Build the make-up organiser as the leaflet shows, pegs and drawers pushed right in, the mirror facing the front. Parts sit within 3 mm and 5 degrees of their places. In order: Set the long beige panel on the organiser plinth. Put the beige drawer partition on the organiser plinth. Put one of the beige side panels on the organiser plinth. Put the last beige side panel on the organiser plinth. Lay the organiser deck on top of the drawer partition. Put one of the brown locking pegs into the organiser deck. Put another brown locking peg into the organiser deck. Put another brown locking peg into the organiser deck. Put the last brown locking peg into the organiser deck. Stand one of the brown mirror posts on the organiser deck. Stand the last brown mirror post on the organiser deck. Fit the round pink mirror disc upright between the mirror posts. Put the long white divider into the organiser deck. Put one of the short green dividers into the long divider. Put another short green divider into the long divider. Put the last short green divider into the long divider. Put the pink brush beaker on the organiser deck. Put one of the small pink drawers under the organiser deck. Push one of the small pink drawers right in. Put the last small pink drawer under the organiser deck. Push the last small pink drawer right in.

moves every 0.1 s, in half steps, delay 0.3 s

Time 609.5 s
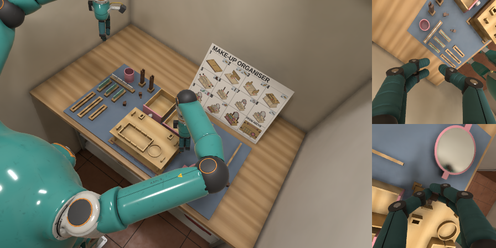C557 R537728366515596477488479403001t500488645i512500643m488512646e540653308 L448678452499600500509500400016t500517645i512484646m488484646e385644422

R490502506
R493500506
R496500505
hold
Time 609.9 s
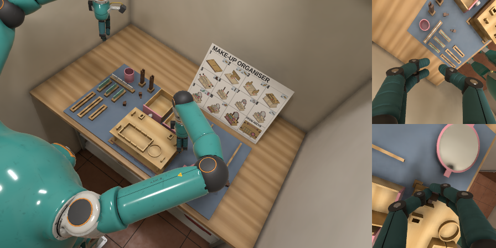C557 R535729367516596478489480403001t500488645i512500643m488512646e540654309 L448678452499600500509500400016t500517645i512484646m488484646e385644422

hold
R504500495i500499500m500486494
R511502492
R510502494
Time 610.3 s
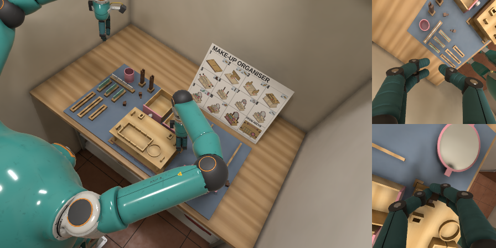C557 R534729367516596478489480403000t500489644i512500643m488512646e540654310 L449678452499600500509500400016t500517645i512484646m488484646e385644422

hold
R501500498
hold
R500500500
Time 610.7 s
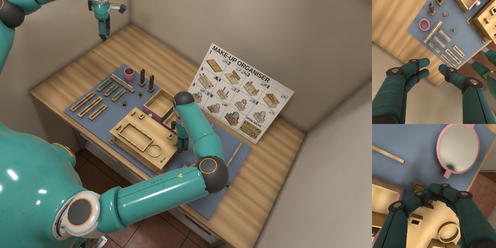C557 R536729366516596479489480403000t500489645i512500643m488512646e541654308 L448678452499600500509500400016t500517645i512484646m488484646e385644422

R499500502501502498500
R498500504502502496500
R498500504502502496500
R498500504502502496500
R498500504
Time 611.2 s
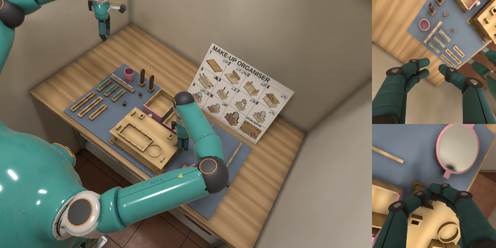C557 R536729366516596479489480403000t500489645i512500643m488512646e541654308 L448678452499600500509500400016t500517645i512484646m488484646e385644422

R497500501501500498500
R497498501
R498498499
R498500499
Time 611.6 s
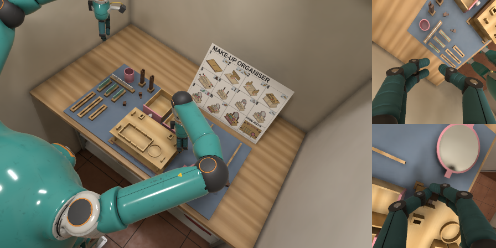C557 R535729367518596479487482403000t500489645i512500643m488512646e540654309 L448678452499600500509500400016t500517645i512484646m488484646e385644422

R498502499
hold
R499502502
R496502503
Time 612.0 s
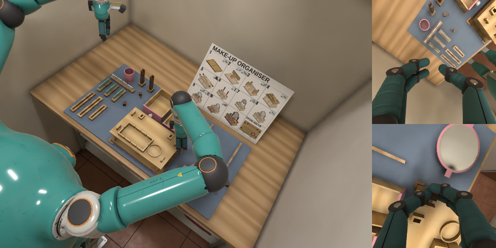C557 R535729367518596480487482403000t500488645i512500643m488512646e540654309 L448678452499600500509500400016t500517645i512484646m488484646e385644422

R496500505
R496500503
hold
hold
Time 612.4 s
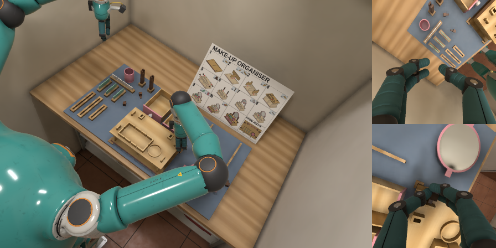C557 R534729367519596480487482403000t500488645i512500643m488512646e540654309 L448678452499600500509500400016t500517645i512484646m488484646e385644422

hold
R496500503
R491500505
R490500506
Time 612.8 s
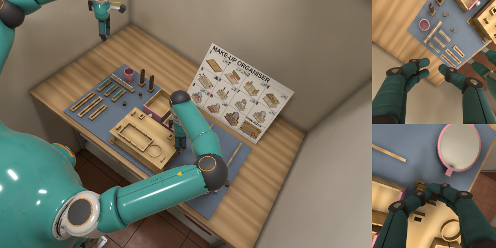C557 R534729368518596480487482403000t500488645i512500643m488512646e540654310 L448678452499600500509500400016t500517645i512484646m488484646e385644422

R490500506
R493500506
Rt500505499m500489496
Rt500502500m500496499
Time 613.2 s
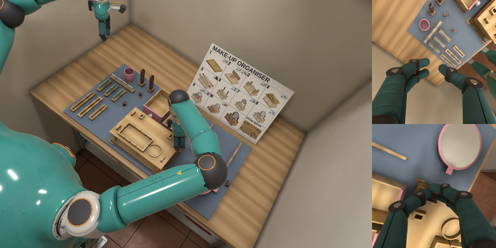C557 R533729368518596480487482403000t500488645i512500643m488512646e540654311 L448678452499600500509500400016t500517645i512484646m488484646e385644422

Rt500499500i500501500m500501500
Rt500498499i500503500m500502500
Rt500497499i500504500m500503499
Rt500496500i500505501m500504500
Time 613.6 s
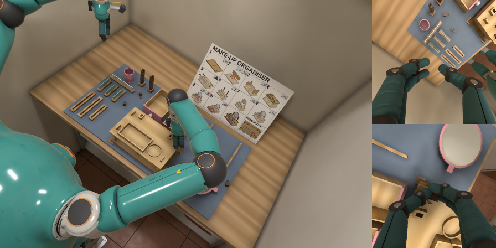C557 R532729369519596480487482403001t500488645i512500643m488512647e539654312 L448678452499600500509500400016t500517645i512484646m488484646e385644422

Rt500493501i500513503m500506500
Rt500492501i500513503m500503500
Rt500491501i500512502
Rt500492501i500507501
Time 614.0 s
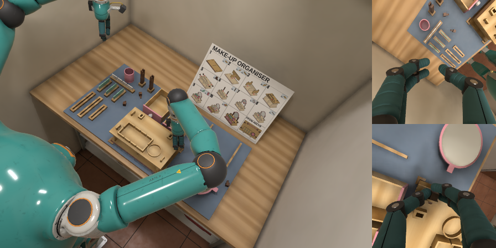C557 R532729369518596480487482403006t500485644i512503643m488515646e539654312 L448678452499600500509500400016t500517645i512484646m488484646e385644422

R503500499i500504501
R512486493502494501500
R528474482503486504500t500499501i500502500m500501500
R554488466506472507500t500503499i500499499m500498499
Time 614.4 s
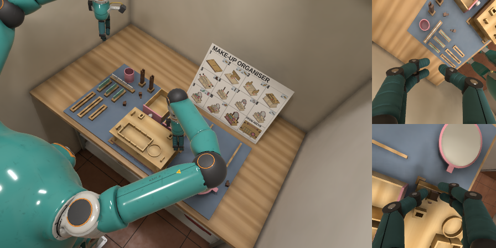C557 R532729369518596480487482402020t500479645i512516646m488518646e539654312 L448678452499600500509500400016t500517645i512484646m488484646e385644422

R579512451507462508500t500509498i500495499m500495499e521508413
R591528443508456511500t500501499i500500501m500500501
R591528443507454512500t500504499i500498500m500498500
R591528443506454512500t500499501i500504501m500503501
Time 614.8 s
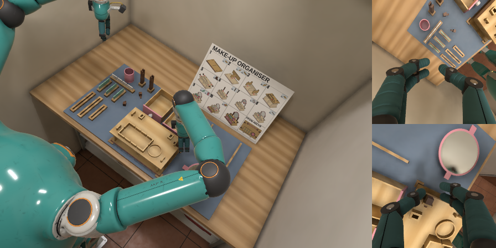C557 R538726365518597484498484401024t500476646i512518646m488518646e542653303 L448678452499600500509500400016t500517645i512484646m488484646e385644422

R590528445506456512500i500503500
R592528446505456513500
R593528444503454512500m500502500
R590528445502454514500e499510478
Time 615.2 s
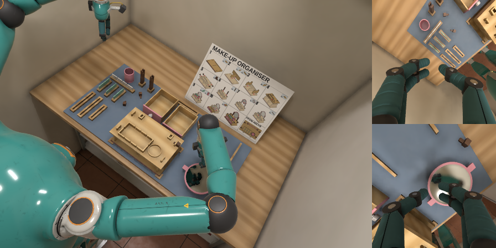C557 R557732353513599495532491406018t500481644i512516646m488516646e545658284 L448678452499600500509500400016t500517645i512484646m488484646e385644422

R584528449500458513500
R560530466500468509500
R534534480500482504500
R515520492500492500500
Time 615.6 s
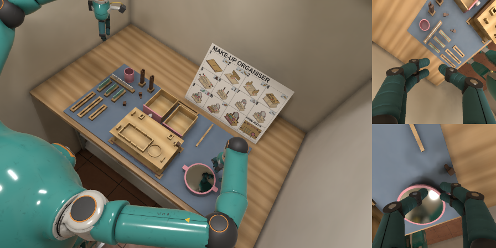C557 R577738341504600501561498421021t500480645i512519646m488519647e545662275 L448678452499600500509500400016t500517645i512484646m488484646e385644422

hold
hold
hold
R497512501
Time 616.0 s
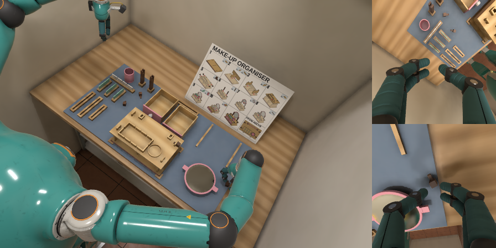C557 R586744336499600501573502431022t500480645i512519646m488519647e546664276 L448678452499600500509500400016t500517645i512484646m488484646e385644422

R497526501500498500500
R497530501
R499526502
R500516500
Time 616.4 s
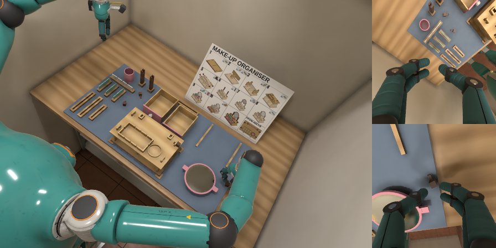C557 R586745336499600501573501431022t500480645i512519646m488519647e546664276 L448678452499600500509500400016t500517645i512484646m488484646e385644422

hold
hold
Rt500504500i500496500m500496500
Ri500495500m500495500
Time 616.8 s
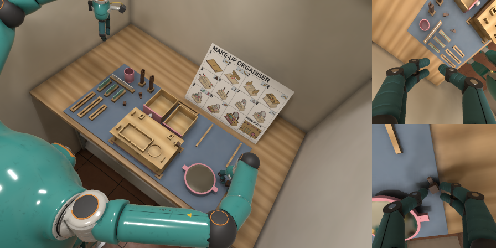C557 R585750336499600501574501432022t500480645i512519646m488519647e547666278 L448678452499600500509500400016t500517645i512484646m488484646e385644422

Rt500504500
Rt500504500i500495500m500495500
Rt500504500i500495500m500495500
Rt500504500i500495500m500495500
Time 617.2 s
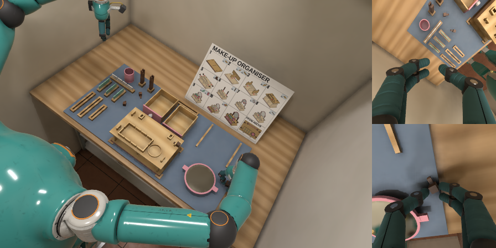C557 R585750336499600501573501432015t500483645i512516646m488516647e547666278 L448678452499600500509500400016t500517645i512484646m488484646e385644422

Rt500502500i500498500m500495500
Rt500499500i500500499m500495500
Rm500495500
Rt500501500i500498500m500499500
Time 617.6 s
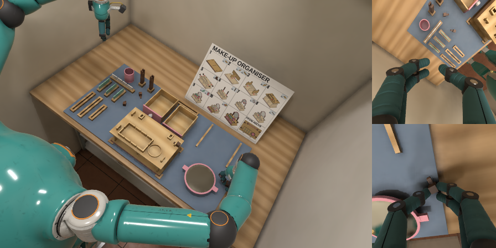C557 R585750336499600501573501432008t500486646i512512647m488511647e547666278 L448678452499600500509500400016t500517645i512484646m488484646e385644422

Rt500506498i500495499m500498499
Rt500511496i500491497m500495497
R500498500t500513495i500489496m500493496
R500486500t500511496
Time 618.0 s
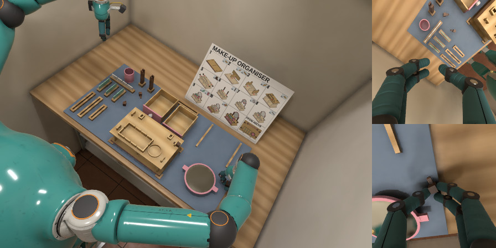C557 R586750336499600501573501432007t500486646i512513647m488507647e547666278 L448678452499600500509500400016t500517645i512484646m488484646e385644422

R500472500i500488495
R500466500t500508496i500486494
R499468502
R500480500
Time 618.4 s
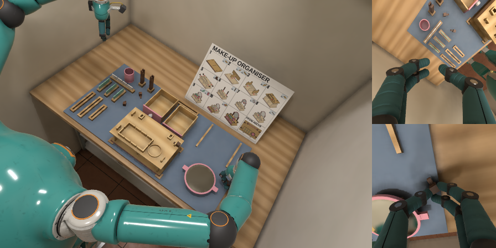C557 R586748336499600501573501432000t500490645i512513647m488501643e547666277 L448678452499600500509500400016t500517645i512484646m488484646e385644422

hold
hold
hold
R476492504498486499500
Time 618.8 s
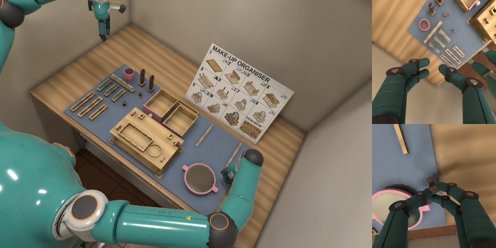C557 R585743336499600501573501432000t500490644i512513647m488501643e546664276 L448678452499600500509500400016t500517645i512484646m488484646e385644422

R450484507499472497500
R426476512500460496500
R410474513502450496500
R402472516502444496500
R400470515502444496500
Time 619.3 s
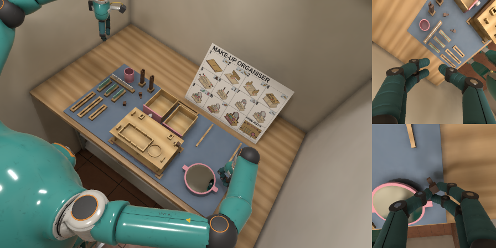C557 R580741337500600500580500440000t500490644i512513647m488501643e546663274 L449678452499600500509500400016t500517645i512484646m488484646e385644422

R398470514502444496500
R398470514502444496500e494484490
R400470515504444497500
R400470515504444497500
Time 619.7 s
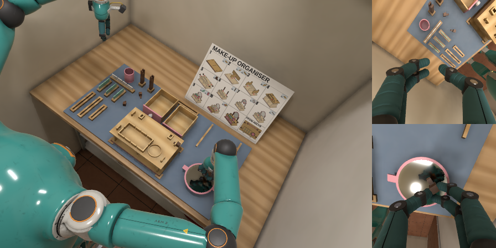C557 R560735340504600502597497475000t500490644i512513647m488501643e544661267 L448678452499600500509500400016t500517645i512484646m488484646e385644422

R404472512504446497500
R410474513505450498500t500508497i500486494
R436494510504464502500
R463514504502478501500
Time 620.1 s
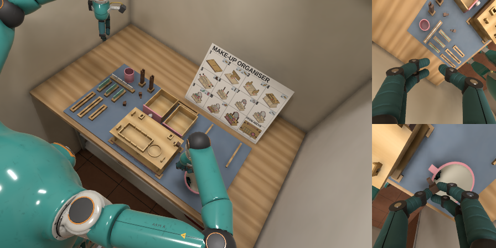C557 R538729343506600507598493517000t500490644i512513647m488501643e543658266 L448678452499600500509500400016t500517645i512484646m488484646e385644422

R484514501
R496506500
R499500502499500502500
hold
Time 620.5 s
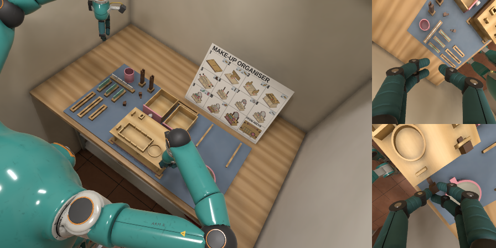C557 R524727345505599511589491544000t500489645i512513647m488501643e543657269 L448678452499600500509500400016t500517645i512484646m488484646e385644422

R502500501
hold
R497506501
R491512505497500501500
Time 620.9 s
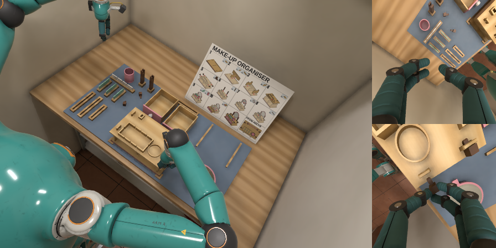C557 R523728346504599511589491545000t500489645i512513647m488501643e543657270 L448678452499600500509500400016t500517645i512484646m488484646e385644422

R488510506
R490504506
R491500505
R491500505
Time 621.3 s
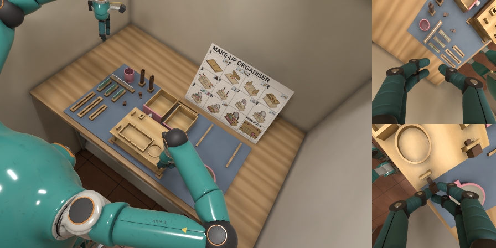C557 R522729346504599509589492545000t500489645i512513647m488501643e543657271 L448678452499600500509500400016t500517645i512484646m488484646e385644422

Rt500507497i500485493
hold
hold
R496500503e497490507
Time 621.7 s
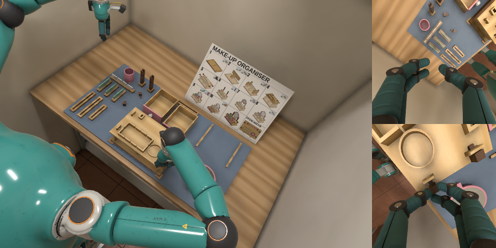C557 R520729347504599509589492545000t500489645i512513647m488501643e544657273 L448678452499600500509500400016t500517645i512484646m488484646e385644422

R491500505e498494513
R490500506e500498513
R490502506
hold
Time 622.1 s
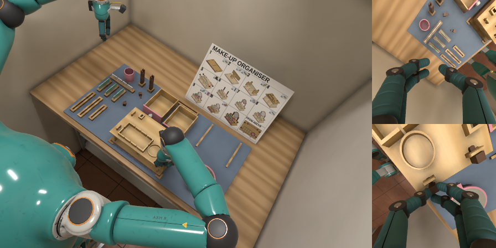C557 R520729348504599509589492545000t500489645i512512647m488500643e544656274 L448678452499600500509500400016t500517645i512484646m488484646e385644422

R497500501t500506498i500489496
Rt500502500i500496499
Rt500499500i500501500m500501500
Rt500498500i500502500m500503500
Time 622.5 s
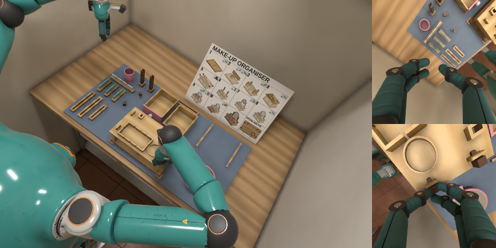C557 R518730349504599509589492545000t500489645i512512647m488500643e544656276 L448678452499600500509500400016t500517645i512484646m488484646e385644422

Rt500496499i500503499m500504500
Rt500495500i500503500m500505501
Rt500492500i500506499m500512502
Rt500492501i500503500m500513503
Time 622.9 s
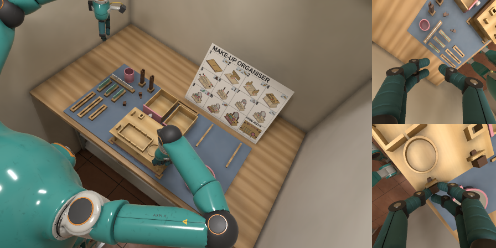C557 R518729349504599509589492545003t500487645i512515647m488502643e544656276 L448678452499600500509500400016t500517645i512484646m488484646e385644422

Rt500493501m500511503
Rt500499500m500507502
R500496500t500502500m500504501
R501476503
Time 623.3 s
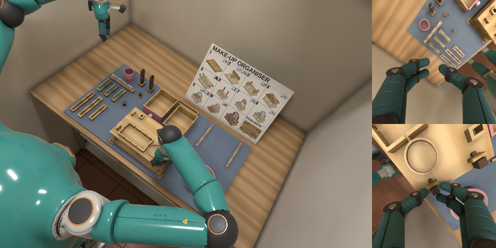C557 R518730349504599509589492545019t500480645i512519646m488513645e544656276 L448678452499600500509500400016t500517645i512484646m488484646e385644422

R498454510
R487444536504498500500
R479450563509496500500t500499500m500501500
R471474584511494501500t500499500
